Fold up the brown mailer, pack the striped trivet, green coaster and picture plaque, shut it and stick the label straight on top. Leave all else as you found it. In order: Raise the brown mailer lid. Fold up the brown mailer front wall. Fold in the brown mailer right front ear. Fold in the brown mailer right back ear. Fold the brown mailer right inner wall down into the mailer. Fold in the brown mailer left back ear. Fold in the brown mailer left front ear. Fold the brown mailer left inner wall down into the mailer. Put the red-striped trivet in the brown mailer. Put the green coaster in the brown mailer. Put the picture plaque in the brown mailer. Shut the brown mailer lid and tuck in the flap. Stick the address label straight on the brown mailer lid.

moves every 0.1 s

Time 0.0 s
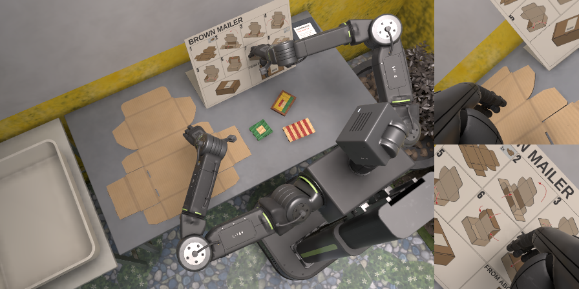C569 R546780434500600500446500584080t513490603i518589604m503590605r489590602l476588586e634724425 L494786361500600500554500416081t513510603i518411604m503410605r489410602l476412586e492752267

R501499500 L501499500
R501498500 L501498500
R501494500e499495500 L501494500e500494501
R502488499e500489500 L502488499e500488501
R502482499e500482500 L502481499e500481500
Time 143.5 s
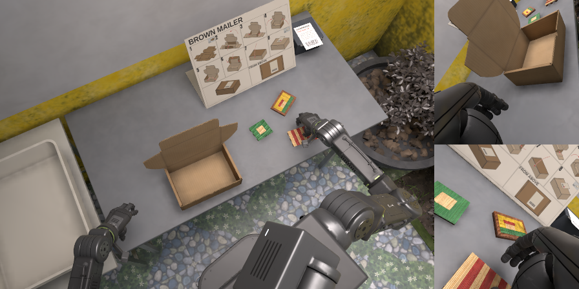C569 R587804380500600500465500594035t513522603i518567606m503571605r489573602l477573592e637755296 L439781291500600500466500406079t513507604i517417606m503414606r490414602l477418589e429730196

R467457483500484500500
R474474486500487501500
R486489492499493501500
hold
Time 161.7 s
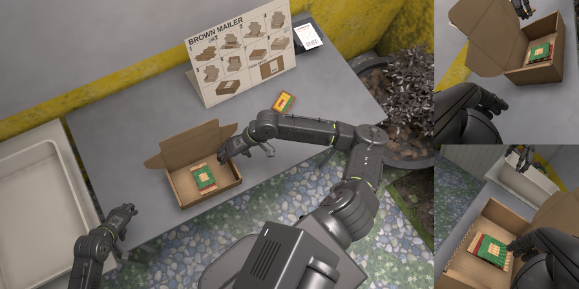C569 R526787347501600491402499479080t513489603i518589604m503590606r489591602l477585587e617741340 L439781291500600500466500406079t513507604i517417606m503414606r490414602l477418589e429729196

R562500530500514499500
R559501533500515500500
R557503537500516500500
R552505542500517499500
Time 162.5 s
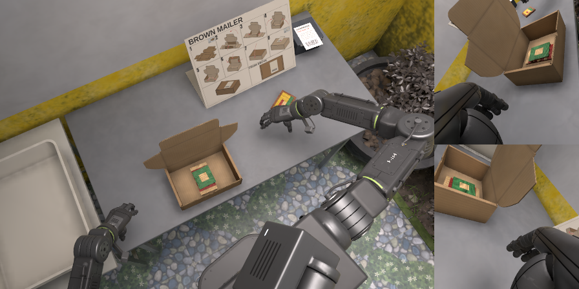C569 R562791378498600491402499520080t513489603i518589604m503590606r489590602l477586587e636714336 L439781291500600500466500406079t513507604i517417606m503414606r490414602l477418589e429729196

R526514560501519499500
R522515561500519499500
R519515562501519499500
R517515562501519500500
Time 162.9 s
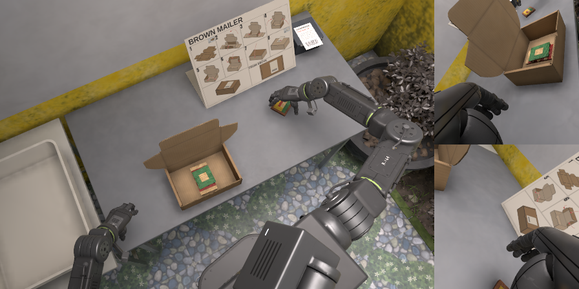C569 R570796401496600492410500543080t513489603i518589604m504590606r489590602l477586587e632726337 L439781291500600500466500406079t513507604i517417606m503414606r490414602l477418589e429729196

R516515558501518499500
R510510539501512499500
R504505518501506499500
hold
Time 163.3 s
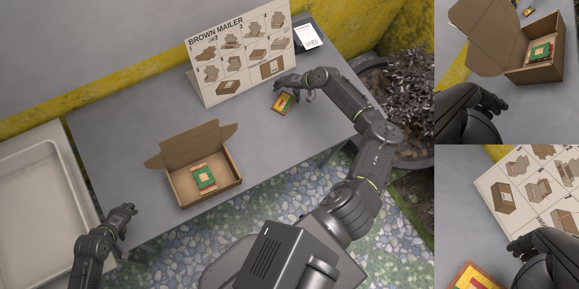C569 R574799414495600492416500555080t513489603i518589604m504590606r489590602l477587586e623734340 L439781291500600500466500406079t513507604i517417606m503414606r490414602l477418589e429729196

hold
hold
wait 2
R499499499
hold
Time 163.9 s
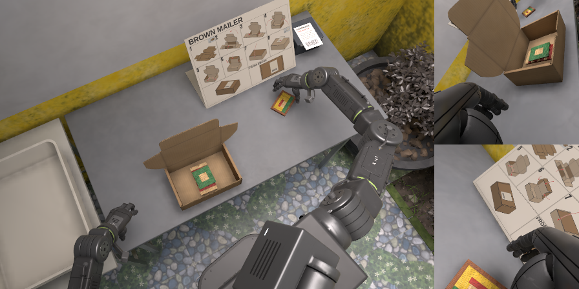C569 R574799414495600493416500555080t513489603i518589604m504590606r489590602l477587586e623735340 L439781291500600500466500406079t513507604i517417606m503414606r490414602l477418589e429729196

R499499498
hold
hold
hold
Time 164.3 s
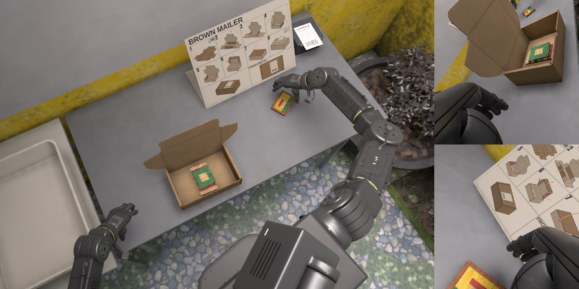C569 R573799414495600493416500555080t513489603i518589604m504590606r489590602l477587586e623735340 L439781291500600500466500406079t513507604i517417606m503414606r490414602l477418589e429729196

R501513500
R501526500
R501532500
R501530499
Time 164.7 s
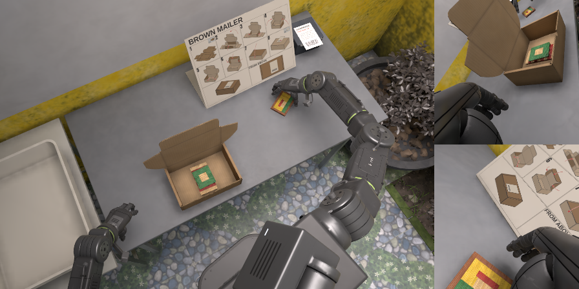C569 R574808414495600493416500555080t513489603i518589604m504590606r489590602l477587586e619739340 L439781291500600500466500406079t513507604i517417606m503414606r490414602l477418589e429729196

R501526499
R500522499
R500514499
hold
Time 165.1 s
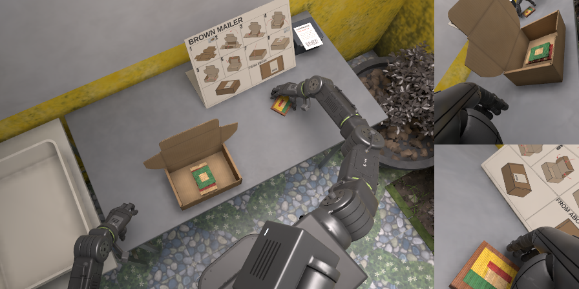C569 R574815414495600493416500555080t513489603i518589604m504590606r489590602l477587586e614744340 L439781291500600500466500406079t513507604i517417606m503414606r490414602l477418589e429729196

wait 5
R501499499
hold
hold
hold
Rt500511502i500495501m500495500r500494500l500495503
